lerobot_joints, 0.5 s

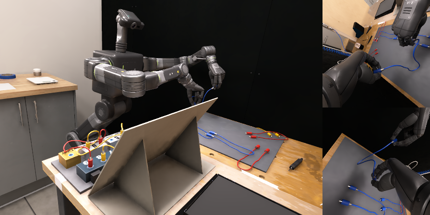R joints 91 19 -82 99 66 -59 20, 494 87 979, 19 2 -98, 47 88 11, 7, tips 15 34 124, 25 55 126, 7 57 125, -10 42 56, -22 42 51. L joints 98 52 -73 95 85 -73 -5, 557 236 1069, 14 15 -98, -71 70 1, 9, tips 14 -34 124, 25 -57 126, 6 -59 125, -10 -42 56, -22 -42 51. Torso joints 260. Base. Camera 817 -947 1292, -44 84 -32, 87 48 8
{"right_j1.pos": 91.1, "right_j2.pos": 18.7, "right_j3.pos": -82.0, "right_j4.pos": 98.8, "right_j5.pos": 66.0, "right_j6.pos": -58.9, "right_j7.pos": 20.2, "right_grip.pos": 7, "right_thumb_x.pos": 15.2, "right_thumb_y.pos": 34.4, "right_thumb_z.pos": 124.1, "right_index_x.pos": 24.8, "right_index_y.pos": 55.2, "right_index_z.pos": 125.5, "right_middle_x.pos": 6.9, "right_middle_y.pos": 56.9, "right_middle_z.pos": 124.9, "right_ring_x.pos": -10.0, "right_ring_y.pos": 42.2, "right_ring_z.pos": 56.2, "right_little_x.pos": -21.9, "right_little_y.pos": 41.7, "right_little_z.pos": 51.0, "left_j1.pos": 98.0, "left_j2.pos": 52.1, "left_j3.pos": -72.6, "left_j4.pos": 94.8, "left_j5.pos": 84.9, "left_j6.pos": -73.2, "left_j7.pos": -5.1, "left_grip.pos": 10, "left_thumb_x.pos": 14.3, "left_thumb_y.pos": -34.2, "left_thumb_z.pos": 124.4, "left_index_x.pos": 24.5, "left_index_y.pos": -57.4, "left_index_z.pos": 126.1, "left_middle_x.pos": 6.1, "left_middle_y.pos": -59.3, "left_middle_z.pos": 125.3, "left_ring_x.pos": -10.1, "left_ring_y.pos": -41.9, "left_ring_z.pos": 56.2, "left_little_x.pos": -21.7, "left_little_y.pos": -41.5, "left_little_z.pos": 51.4, "t1.pos": 259.6, "forward.pos": 0.0, "left.pos": 0.0, "turn_left.pos": 0.0}

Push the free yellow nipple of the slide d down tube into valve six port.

{"right_j1.pos": 94.1, "right_j2.pos": 27.4, "right_j3.pos": -78.4, "right_j4.pos": 110.8, "right_j5.pos": 71.5, "right_j6.pos": -66.2, "right_j7.pos": 33.6, "right_grip.pos": 0, "right_thumb_x.pos": 18.2, "right_thumb_y.pos": 47.4, "right_thumb_z.pos": 120.1, "right_index_x.pos": 21.8, "right_index_y.pos": 48.2, "right_index_z.pos": 122.5, "right_middle_x.pos": 5.9, "right_middle_y.pos": 51.9, "right_middle_z.pos": 122.9, "right_ring_x.pos": -10.0, "right_ring_y.pos": 43.2, "right_ring_z.pos": 55.2, "right_little_x.pos": -21.5, "right_little_y.pos": 41.8, "right_little_z.pos": 50.9, "left_j1.pos": 83.6, "left_j2.pos": 48.0, "left_j3.pos": -73.3, "left_j4.pos": 85.6, "left_j5.pos": 87.7, "left_j6.pos": -61.4, "left_j7.pos": -12.0, "left_grip.pos": 0, "left_thumb_x.pos": 15.8, "left_thumb_y.pos": -45.4, "left_thumb_z.pos": 121.0, "left_index_x.pos": 22.9, "left_index_y.pos": -50.9, "left_index_z.pos": 123.9, "left_middle_x.pos": 5.9, "left_middle_y.pos": -54.6, "left_middle_z.pos": 123.4, "left_ring_x.pos": -10.5, "left_ring_y.pos": -41.4, "left_ring_z.pos": 56.7, "left_little_x.pos": -21.2, "left_little_y.pos": -41.1, "left_little_z.pos": 51.7, "t1.pos": 260.4, "forward.pos": 0.0, "left.pos": -0.1, "turn_left.pos": 0.0}
